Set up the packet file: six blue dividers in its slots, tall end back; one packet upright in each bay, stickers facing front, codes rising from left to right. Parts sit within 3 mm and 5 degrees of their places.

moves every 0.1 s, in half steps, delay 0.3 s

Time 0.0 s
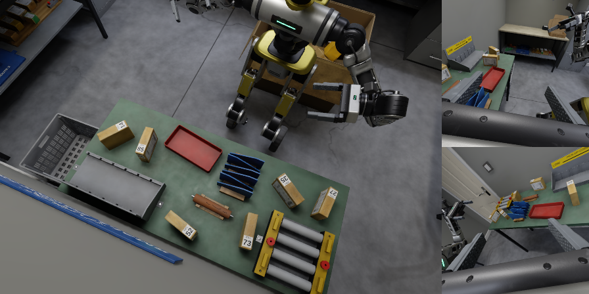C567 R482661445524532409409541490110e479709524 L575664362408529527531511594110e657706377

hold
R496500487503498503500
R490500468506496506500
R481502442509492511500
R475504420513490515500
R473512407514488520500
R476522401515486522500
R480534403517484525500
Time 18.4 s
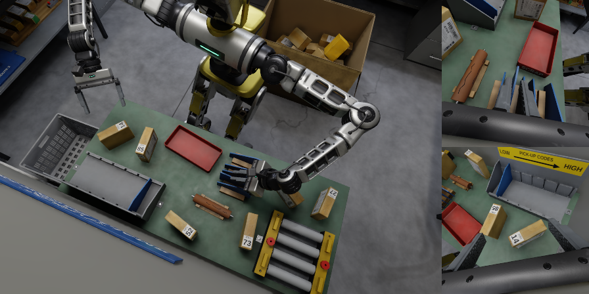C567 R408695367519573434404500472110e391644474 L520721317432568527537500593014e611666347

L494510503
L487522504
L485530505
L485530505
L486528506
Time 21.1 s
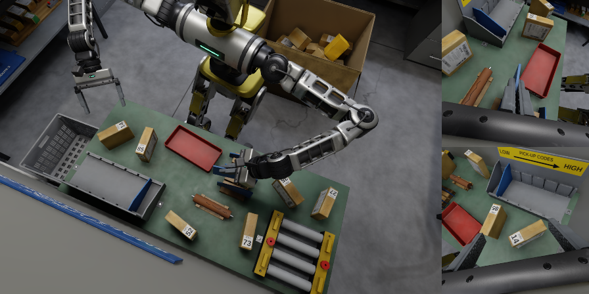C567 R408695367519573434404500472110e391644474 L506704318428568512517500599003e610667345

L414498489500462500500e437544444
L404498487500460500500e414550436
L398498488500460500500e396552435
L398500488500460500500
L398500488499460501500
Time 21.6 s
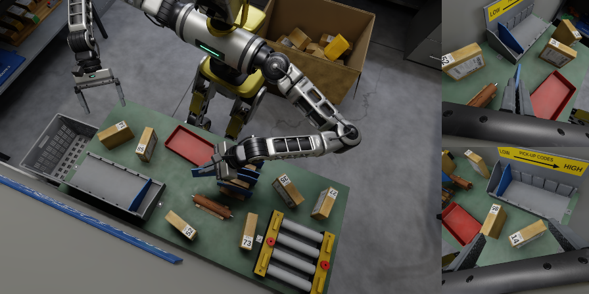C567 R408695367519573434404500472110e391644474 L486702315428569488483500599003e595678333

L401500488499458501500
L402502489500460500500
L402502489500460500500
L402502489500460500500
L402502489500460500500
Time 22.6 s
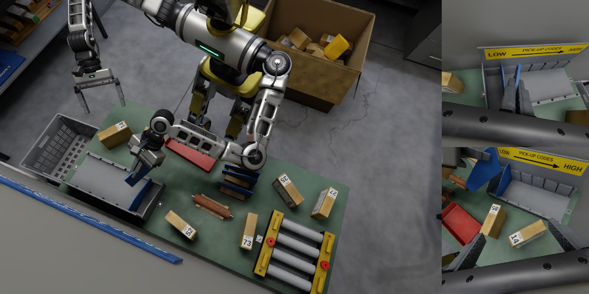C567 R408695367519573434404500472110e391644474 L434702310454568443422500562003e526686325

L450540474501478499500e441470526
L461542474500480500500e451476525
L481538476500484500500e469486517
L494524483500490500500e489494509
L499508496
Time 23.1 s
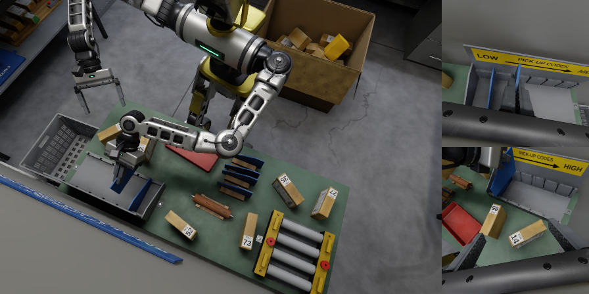C567 R408695367519573434404500472110e391644474 L422709305469568434409500542003e510678331

hold
hold
L495508485e500492500
L491516472e492488503
L490522476e492496506
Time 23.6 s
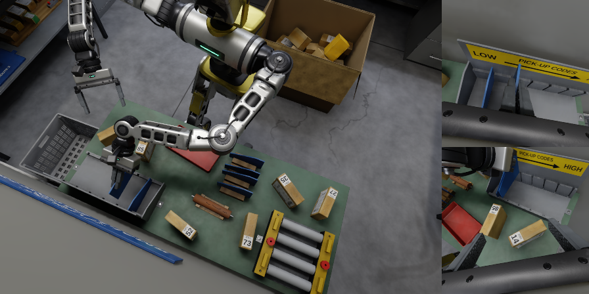C567 R408695367519573434404500472110e391644474 L421712303472568432408500538003e508677333

L493528487
L497532494
L500536497
L500536500
L500534500
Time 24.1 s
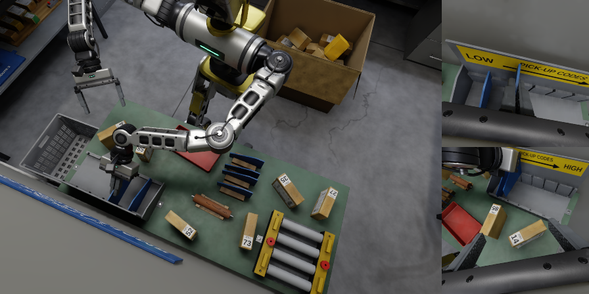C567 R408695367519573434404500472110e391644474 L419719299472568432408500538003e506677334

L500532500
L500528500e500506503
L500526500e499498501
L500520500e496494501
L500512500e499500501
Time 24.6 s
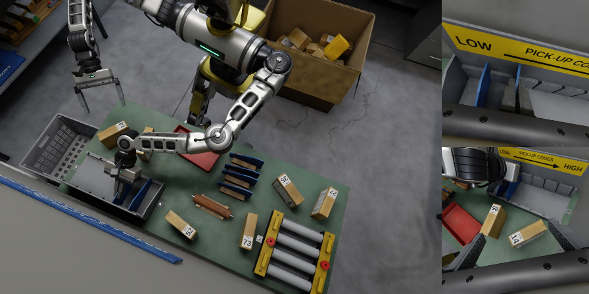C567 R408695367519573434404500472110e391644474 L419728298472568432408500538003e506681335

hold
hold
L500502500500500500511
hold
hold
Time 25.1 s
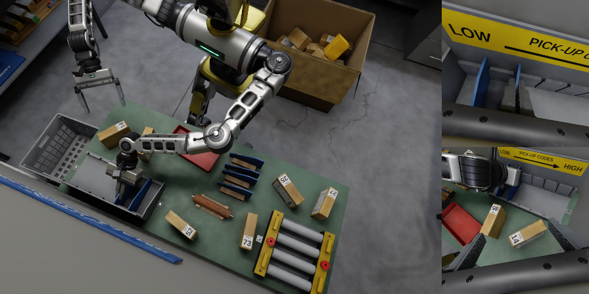C567 R408695367519573434404500472110e391644475 L419731298472568432408500538003e505681335

hold
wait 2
L506484514
L512466528
L512452534500504500500
L512452531500506500500
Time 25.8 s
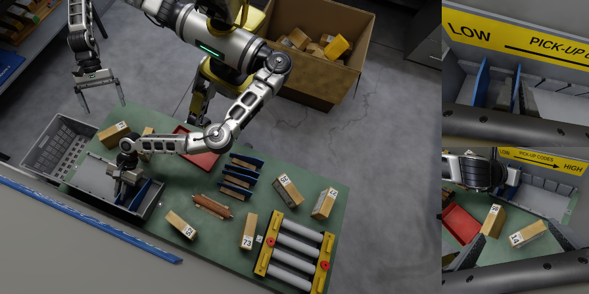C567 R408695367519573434404500472110e391644475 L420730300472568432408500538014e506680335

L509458522500508500500
L509462511500510500500
L517458505500514500500
L530454507501518499500
L535464504501524499500
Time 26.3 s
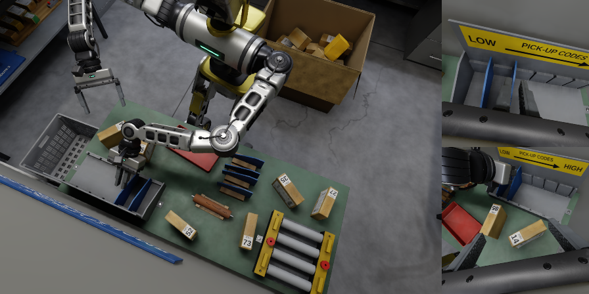C567 R408695367519573434404500472110e391644475 L423718307468568434410500544014e511675330

L538474504500528500500
L557478502500532500500
L579472502500536500500
L592470500500538500500e628480474
L593470501500538500500e633480486
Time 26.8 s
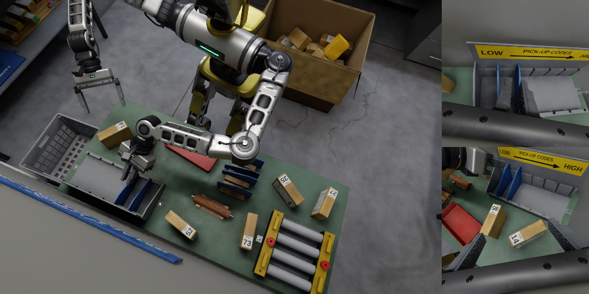C567 R408695367519573434404500472110e391644475 L433709308454568443423500564014e529670321

L593470501500538500500e637482499
L595470500501538499500
L596470501501538499500
L591470501501536501500
L571476502501530501500
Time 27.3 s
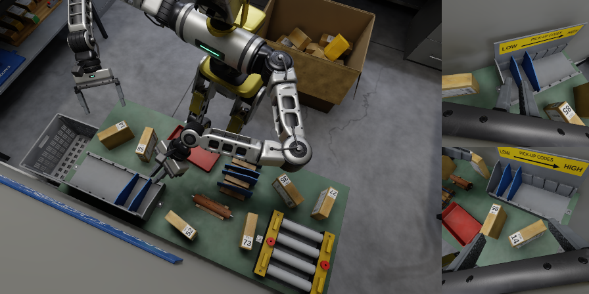C567 R408695367519573434404500472110e391644475 L459700308437568463450500587014e565665318

L550484501500522500500
L525492500
hold
hold
hold
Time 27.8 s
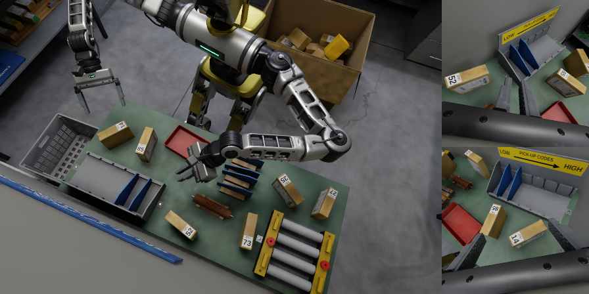C567 R408695367519573434404500472110e391644475 L476695308429568479471500596014e586664326

hold
B500500501
B500500510
B500500526
R501500499 B500500543
L503500497 B500500556
R501500499 B500500563
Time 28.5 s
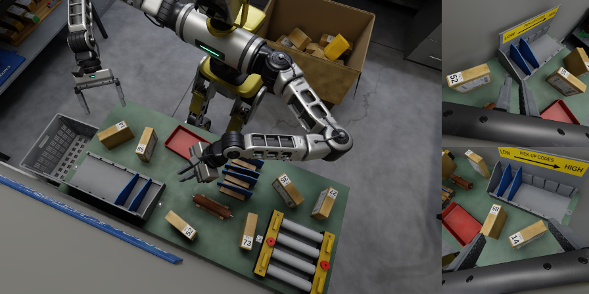C567 R409695365521573435405500470110e389644470 L478695308430568477469500595014e590664328

R501500499 L503500500 B500500563
B500500556
L499500501 B500500545
R499500501 B500500529
L497500500 B500500513
